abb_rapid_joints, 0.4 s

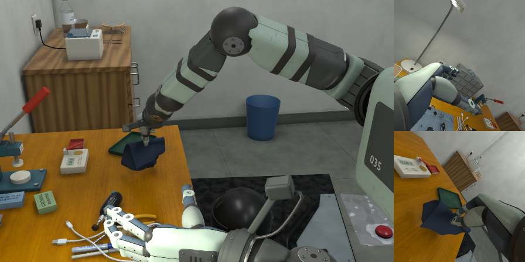R joints 118 1 -27 91 21 -8 61, 524 -508 103, 5 -19 -98, 21 -96 20, 0, tips 12 31 106, 14 46 106, 5 37 58, -9 34 51. L joints 138 47 13 128 -45 27 7, 523 111 334, 32 -95 3, -95 -32 4, 81, tips 13 10 103, 18 -89 104, 3 -89 105, -11 -90 102. Torso joints 654. Camera 527 520 628, -13 -89 -44, -99 14 0
T_ROB_R: MoveAbsJ [118.4,1.1,-26.7,90.6,21.0,-8.4,60.8], vmax, fine, tool0;
T_ROB_R: g_MoveTo 0.0;
T_ROB_R: Set_thumb [11.8,31.0,106.0];
T_ROB_R: Set_index [13.5,45.6,106.1];
T_ROB_R: Set_middle [5.2,36.7,57.7];
T_ROB_R: Set_ring [-8.7,34.2,51.0];
T_ROB_L: MoveAbsJ [138.2,46.8,13.4,128.5,-44.9,27.3,7.3], vmax, fine, tool0;
T_ROB_L: g_MoveTo 80.6;
T_ROB_L: Set_thumb [12.6,10.3,103.3];
T_ROB_L: Set_index [17.8,-89.0,104.3];
T_ROB_L: Set_middle [3.3,-89.5,105.3];
T_ROB_L: Set_ring [-10.6,-90.1,102.1];
Set_torso [654.4];

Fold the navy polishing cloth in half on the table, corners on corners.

T_ROB_R: MoveAbsJ [117.8,0.7,-27.0,90.4,21.8,-8.0,61.3], vmax, fine, tool0;
T_ROB_R: Set_thumb [12.9,40.6,103.1];
T_ROB_R: Set_index [14.9,36.9,103.5];
T_ROB_R: Set_middle [5.2,36.7,58.3];
T_ROB_R: Set_ring [-8.7,34.2,50.9];
